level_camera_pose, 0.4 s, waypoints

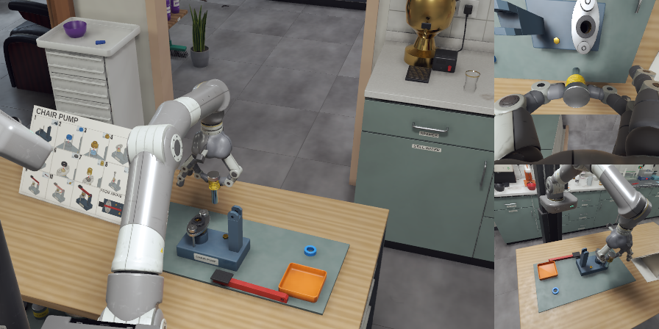R -103 1089 1551, 0 100 0, -93 0 36, 28, tips 0 -28 158, 30 95 176, 0 23 160, -30 95 176. Camera 1285, 0 55 83, 100 1 0
R474772638500600500407500536028t500500500i500500500m500500500r500500500

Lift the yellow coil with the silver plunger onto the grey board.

R478792644500600501407500536014t500509497m500486493
